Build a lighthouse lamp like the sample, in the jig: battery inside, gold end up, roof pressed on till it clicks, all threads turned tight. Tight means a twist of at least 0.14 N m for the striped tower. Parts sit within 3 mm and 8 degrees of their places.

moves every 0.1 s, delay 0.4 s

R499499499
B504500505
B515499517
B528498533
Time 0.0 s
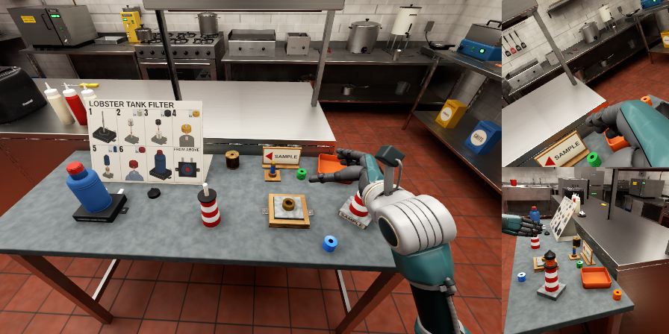C540 R545581350439543567571491570096t515488623i521606624m504606625r487607622l472604602e582628253

B539497544
B542497548
B537498543
B526499530
B511500513
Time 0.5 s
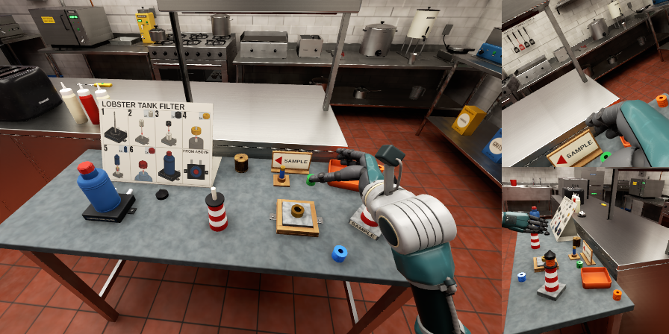C540 R545581350439543567571491570096t515488623i521606624m504606625r487607622l472604602e582628254

hold
hold
hold
hold
hold
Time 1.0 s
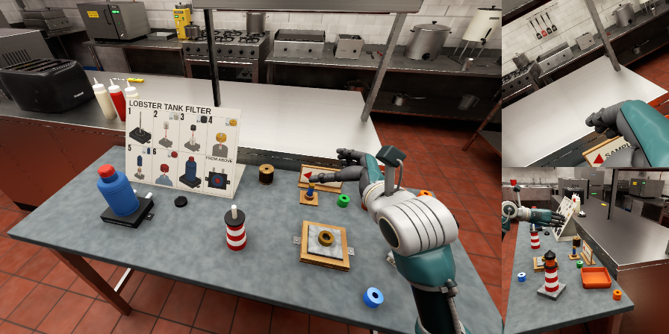C540 R545581349439543567571491570096t515488623i521606624m504606625r487607622l472604602e582628251

hold
hold
hold
hold
hold
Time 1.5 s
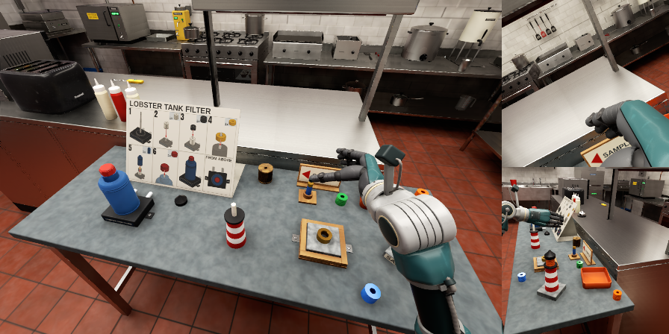C540 R545581350439543567571491570096t515488623i521606624m504606625r487607622l472604602e582628253

Rr500499500
Ri501500500m501500500r500482501l500495503
Ri502500500r501452490l503467506
Ri502500500m502500500r502439461l507440489
Rr502458450l507444459
Rl502473455
Rr501498482l501496474
Rl500501491
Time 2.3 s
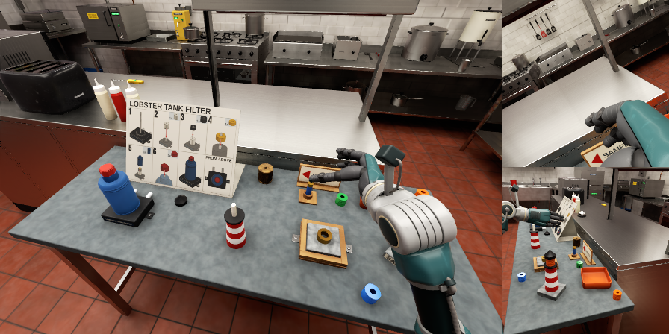C540 R545581350439543567571491570096t515488623i523605624m505606625r488569617l474581609e582628253

R498500500500500499500t500502501i500495501m500498500r500500495l501500496
R496504510502496493500t500507501i500489501m500492500
R493509523504491484500t500511501i500486501m500488500
R490516535507486474500t500512501i501488500m500488500
R487521541510482466500t500512500i501490500m500488500
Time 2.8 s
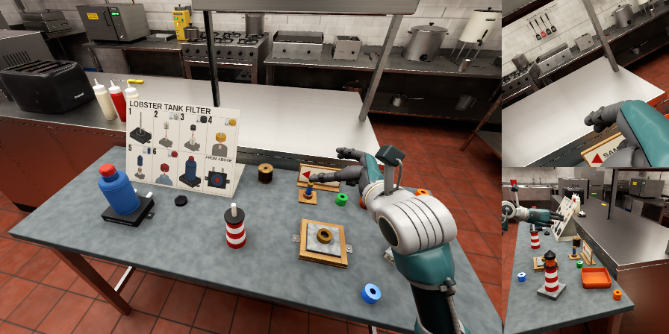C540 R545581350439543567571491570096t515488623i523605624m506606625r490540568l479538562e582628253

R486523538512479462500t500510500i500496500m500490500
R486522531514478461500t500505500i500497500m500495500
R487520523515477462500t500503500l500500499
R488519517515477463500t500511500i500493500m500495500r500500498l500500498
R491517512515477463500t500501500i500499500m500499500r500501500l500500499
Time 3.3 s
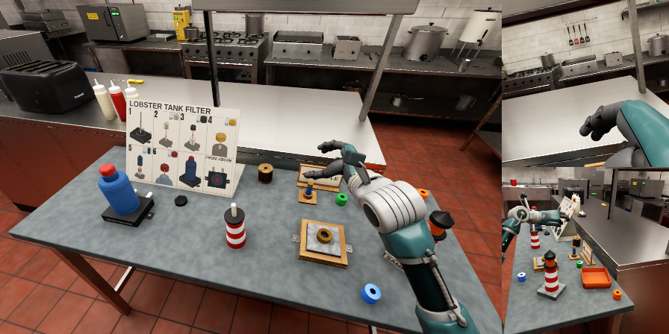C540 R541590365447561559542458580068t515504625i524586626m506589625r490540566l479539560e592618258

R493516508514478464500t500499500i500501500r500500501
R497515507511481466500r500500501l500500501
R500514508507483468500
R504513508502483468500
R507513507498482468500
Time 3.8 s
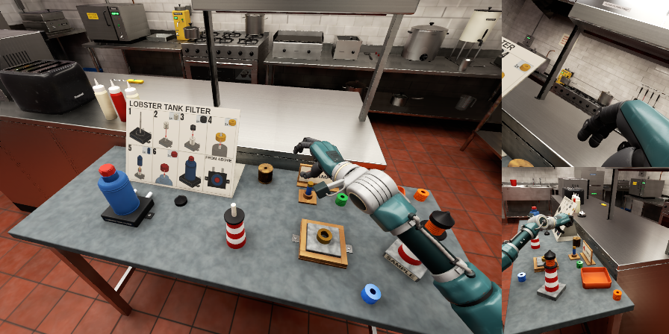C540 R537601376471575560469434568056t515512625i524582626m506584625r490540565l479539559e606597265

R509511504494480471500
R507509499491477475500
R506505494489475480500
R505500491488473485500
R506498491489476490500
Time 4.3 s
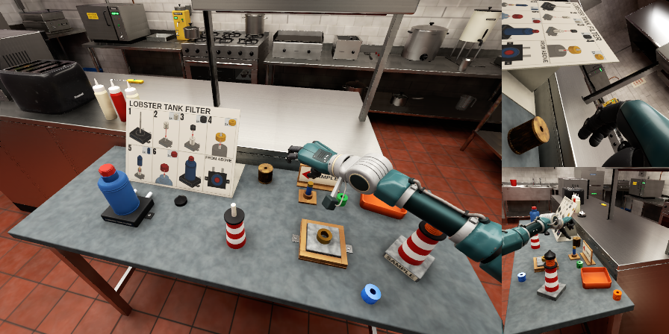C540 R542609381498581559419465546059t515510625i524584626m506585625r490540566l478539560e608575276

R507500492490483493500
R506501495493491496500
hold
hold
hold
